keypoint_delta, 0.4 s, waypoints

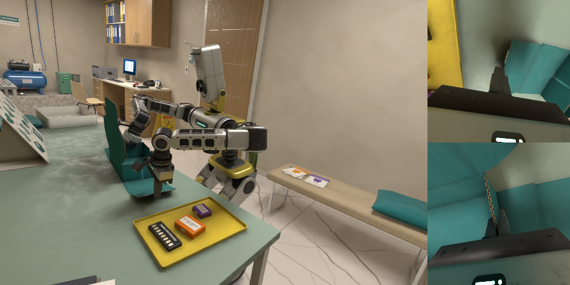R -394 454 1044, -39 89 -25, -55 0 83, 3. L -153 441 720, -9 99 12, -55 -15 82, 0. Base. Camera 476, 3 31 95, 100 -10 0

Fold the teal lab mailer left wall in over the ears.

R501504499498500502503500494 L485472521483490529487497522 B500500500
